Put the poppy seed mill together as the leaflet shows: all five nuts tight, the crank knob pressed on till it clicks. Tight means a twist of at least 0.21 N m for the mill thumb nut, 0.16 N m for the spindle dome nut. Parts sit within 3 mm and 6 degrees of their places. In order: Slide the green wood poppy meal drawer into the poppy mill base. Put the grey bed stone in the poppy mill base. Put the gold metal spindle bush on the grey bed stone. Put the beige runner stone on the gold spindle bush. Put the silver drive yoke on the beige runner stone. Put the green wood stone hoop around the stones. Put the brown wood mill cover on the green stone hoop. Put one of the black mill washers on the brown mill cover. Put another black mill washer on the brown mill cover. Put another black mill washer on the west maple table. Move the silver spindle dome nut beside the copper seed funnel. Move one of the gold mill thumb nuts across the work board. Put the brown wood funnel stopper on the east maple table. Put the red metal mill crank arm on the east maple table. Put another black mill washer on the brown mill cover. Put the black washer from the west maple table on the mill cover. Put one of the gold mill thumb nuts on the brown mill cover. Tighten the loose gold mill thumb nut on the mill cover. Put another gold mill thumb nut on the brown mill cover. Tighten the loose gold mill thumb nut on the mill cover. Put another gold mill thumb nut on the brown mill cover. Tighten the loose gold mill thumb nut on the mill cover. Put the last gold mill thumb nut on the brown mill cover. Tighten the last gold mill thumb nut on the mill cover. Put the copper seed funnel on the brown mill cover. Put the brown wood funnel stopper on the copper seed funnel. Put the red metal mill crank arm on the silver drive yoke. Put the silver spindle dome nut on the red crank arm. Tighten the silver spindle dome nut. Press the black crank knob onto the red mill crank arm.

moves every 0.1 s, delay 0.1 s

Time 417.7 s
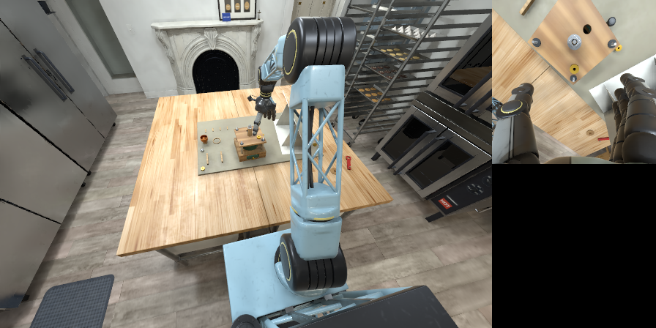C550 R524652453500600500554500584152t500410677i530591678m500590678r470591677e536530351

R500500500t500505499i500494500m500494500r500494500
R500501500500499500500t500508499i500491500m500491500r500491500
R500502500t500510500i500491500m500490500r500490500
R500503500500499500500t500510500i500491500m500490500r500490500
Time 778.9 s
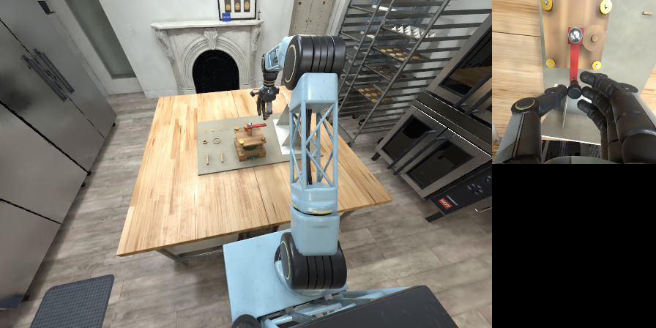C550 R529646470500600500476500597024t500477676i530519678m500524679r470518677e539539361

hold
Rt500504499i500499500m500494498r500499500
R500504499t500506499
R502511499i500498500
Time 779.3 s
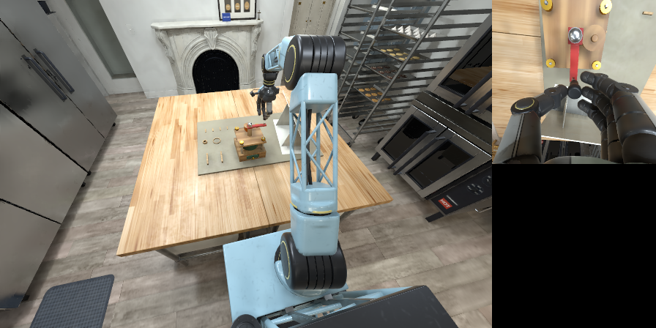C550 R529646470500600500476500597024t500476676i530519678m500523679r470519677e539539361

R502514499
R502512500t500503499i500500499
R500508500t500502499i500501500m500495499r500501500
R500506500t500501499
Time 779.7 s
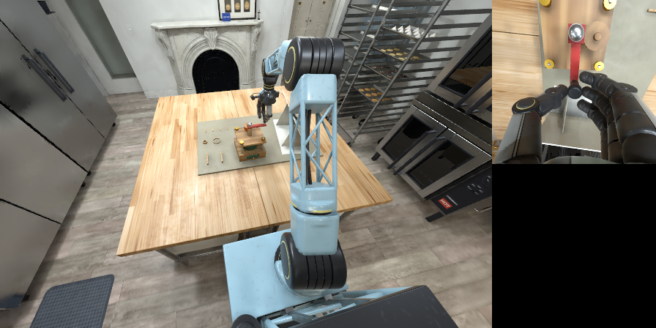C550 R530651470500600500476500597024t500477676i530518677m500524679r470518677e540541363

R500505500
Ri500501501
Rt500503499i500501500
Rt500504499i500499500m500494498r500499500
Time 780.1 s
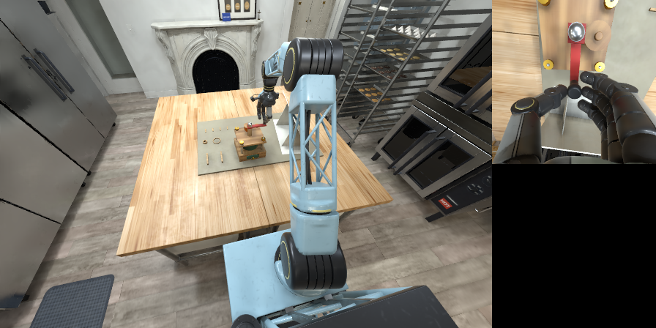C550 R530653470500600500476500597024t500476676i530519678m500523679r470519677e539541363

hold
Rt500505499
Rt500504499m500495499
hold
Rt500503499i500501500r500501500
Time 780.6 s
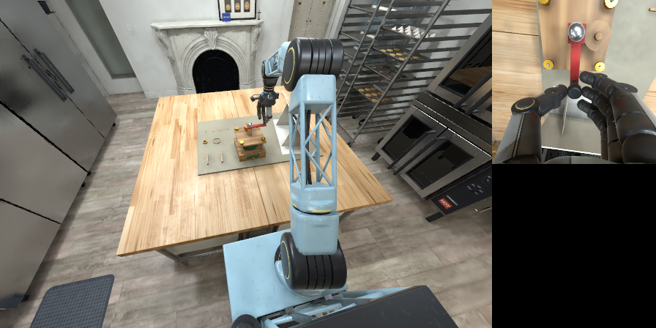C550 R530652470500600500476500597024t500477676i530518678m500524679r470518677e540541363

Rt500502499
Rm500496498
R500502500t500501500m500496499
R500505500t500503499m500495498
R500507499t500504499m500494499r500499500
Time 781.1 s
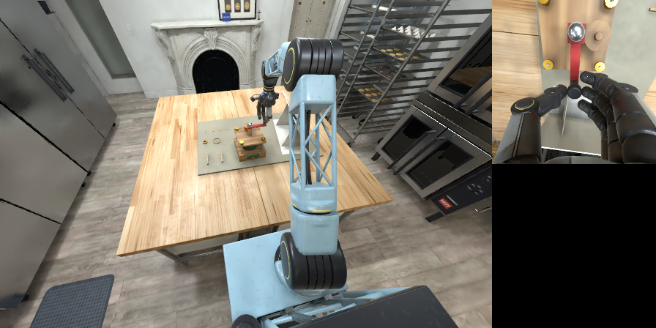C550 R530653470500600500476500597024t500476676i530519678m500524679r470519677e540541363

R500507499t500505499i500499500
R500505500
R500504500t500504499
Rt500503499i500501500m500495498r500501500
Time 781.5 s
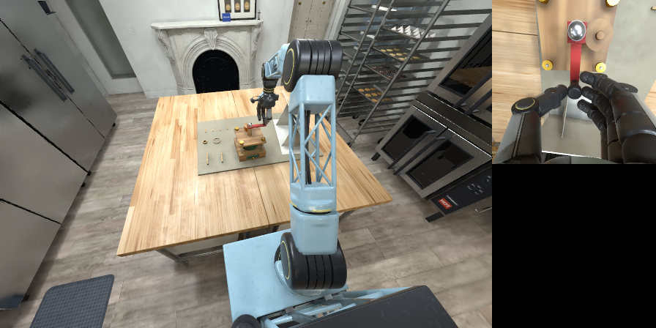C550 R530655470500600500476500597024t500477676i530518678m500523679r470518677e539542364

Rt500502499
Rm500496499
hold
Rt500504499i500499500m500494499r500499500
Rt500506499
Rr500498500
Rr500499500
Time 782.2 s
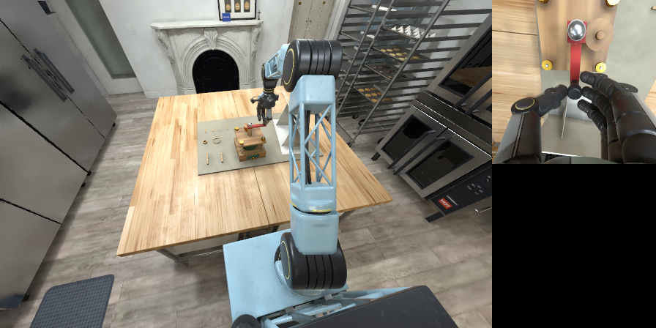C550 R530655470500600500476500597023t500477676i530518678m500524679r470518677e539542364

Rt500503499
Rt500502499i500501500m500495499r500501500
R499503500t500501499
R499504500r500502501
Rt500501500
Rt500503499m500494498r500501500
R500502499t500505499i500499500r500499499
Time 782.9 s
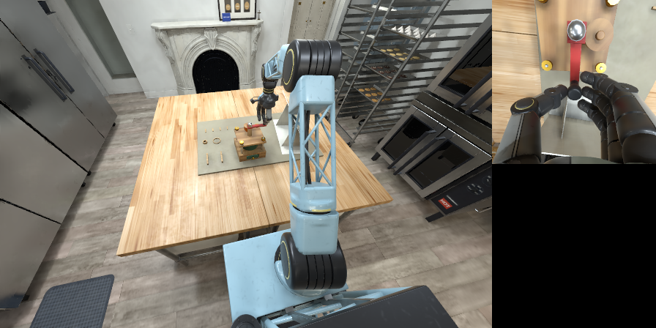C550 R530656470500600500476500597024t500476676i530519678m500524679r470519678e539542364

hold
Rr500499500
Rt500505499r500499500
hold
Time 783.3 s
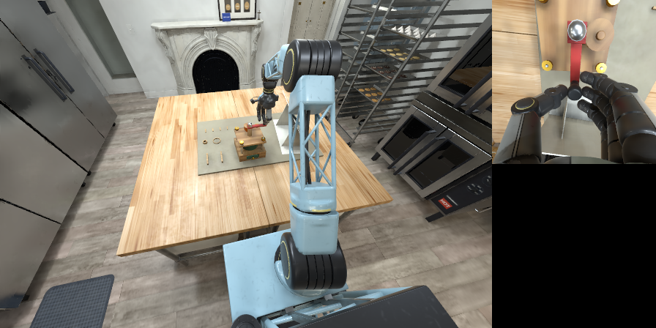C550 R530656470500600500476500597024t500477676i530518678m500524678r470518677e539542364

Rt500504499m500494499
Rt500503499
Rt500502499i500501500m500495499r500501500
Rt500502500
R500500500t500501500
R500496500t500502499
R500492500t500503499
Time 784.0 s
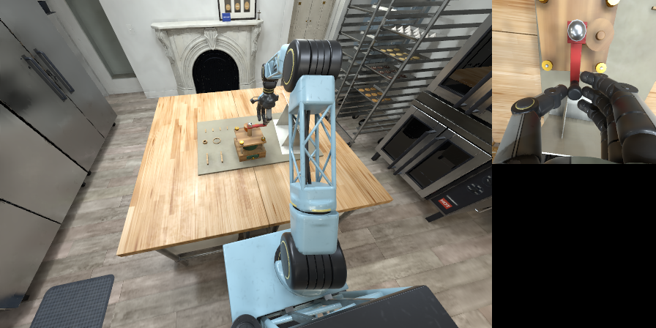C550 R530655470500600500476500597024t500476676i530519678m500524679r470518677e539542364

R500490500m500494499
R500491499t500504499i500499500
Rm500494498
hold
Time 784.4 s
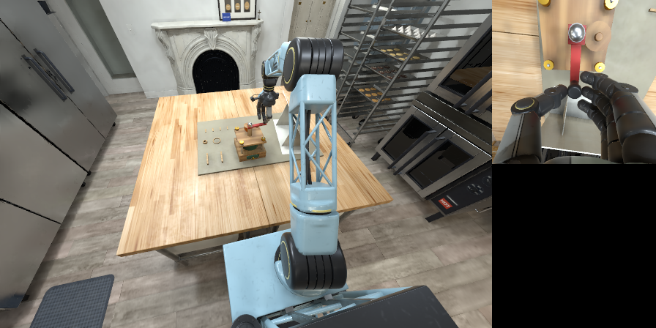C550 R530652469500600500476500597024t500476676i530519678m500524679r470519677e540541363

Rt500503499m500495498
Ri500501500
Rt500502499
hold
hold
Rt500504499
Rt500505499i500499500m500494498r500499500
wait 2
R500502500t500503499m500495498
R500504500i500501500m500495499r500501500
R500506500t500502499
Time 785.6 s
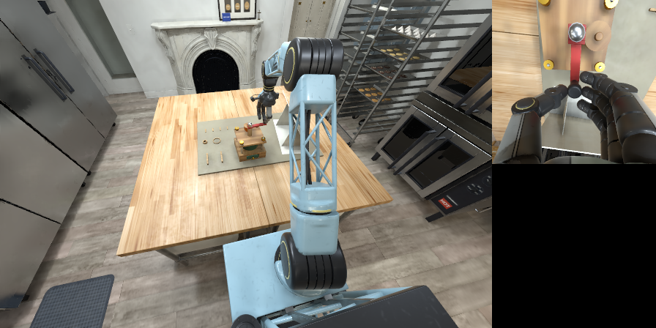C550 R530653470500600500476500597024t500477676i530518678m500524679r470518677e539541363

R500506500m500496499
R500505500
hold
Rt500503499m500495498
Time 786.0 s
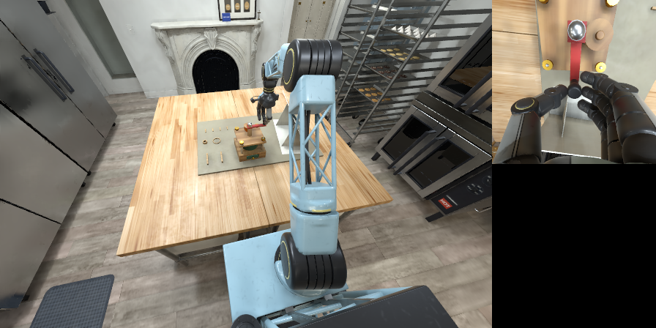C550 R530655470500600500476500597024t500476676i530519678m500524679r470519677e539542364

Rt500504499i500499500m500494498
Rt500503499m500496499
Rt500501500i500499500m500499500
Rt500499500i500501500m500501500
Ri500502500r500501500
Rt500499500m500501500r500502500
Rt500498500i500502500m500501500r500502500
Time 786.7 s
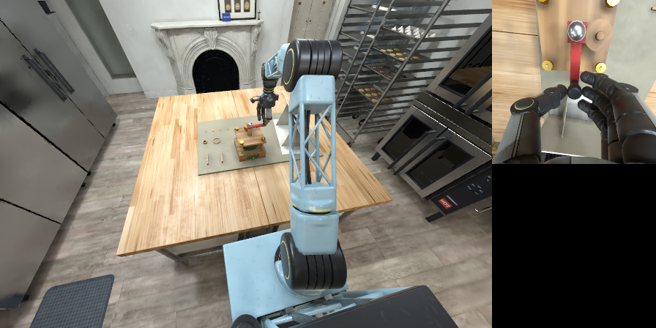C550 R530655470500600500476500597026t500475676i530520678m500525679r470519677e539542364

Rt500496500i500504500m500503500r500504500
Rt500493500i500508500m500506500r500508500
Ri500508500m500504499r500508500
hold
Rt500499500r500503501
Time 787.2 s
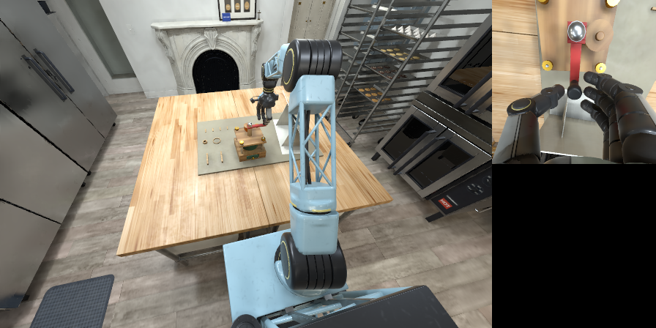C550 R530655470500600500476500597037t500470676i530527678m500529679r470526677e539542364

hold
hold
hold
R500492500t500497500i500504500m500503500r500503500
R500483500t500493500i500507500m500507500r500507500
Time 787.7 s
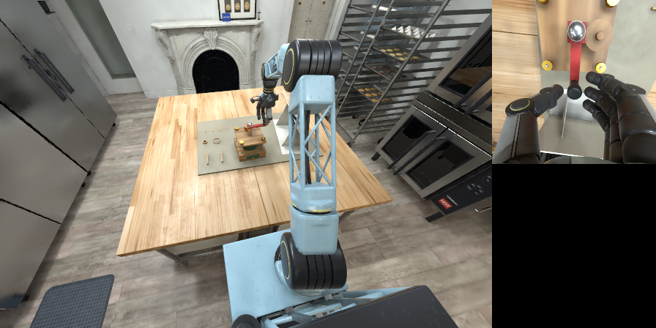C550 R530655470500600500476500597038t500468676i530529678m500530678r470530678e539542364

R500470499t500490500i500510500m500510500r500510500
R500460497t500489499i500511500m500511500r500511499
R501453490t500488499i500511500m500511500r500511499
R501453481t500488500i500511500m500511500r500511500
